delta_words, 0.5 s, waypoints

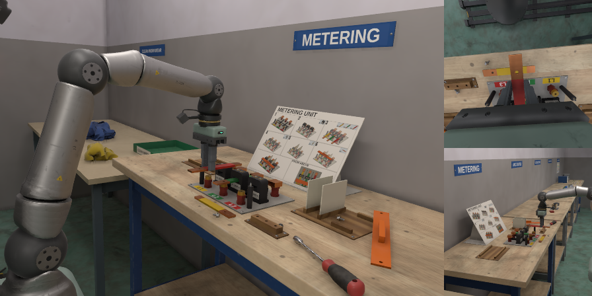R -29 264 998, 1 100 0, -58 1 81, 24. Base. Camera 385, 1 21 98, 100 -4 0

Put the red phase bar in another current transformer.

R away 1 tipaway 0 close 23 B500439500
